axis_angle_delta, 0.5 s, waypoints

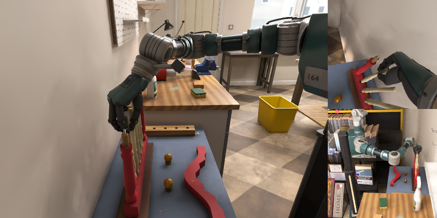R 634 -69 1042, 7 0 -100, 88 47 6, 4, tips 15 37 124, 24 54 125, 7 57 125, -10 43 56, -22 42 50. Base. Camera 653 389 1295, -23 -88 -41, -97 25 -1

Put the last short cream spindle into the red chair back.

position: 0.2 0.1 -1.0; gripper: 0.0; thumb: 0.1 0.9 -0.3; index: -0.1 -0.4 -0.2; middle: 0.0 -0.4 -0.1; ring: 0.0 0.0 0.0; little: 0.0 0.0 0.0
base: 0.0 0.0 0.0
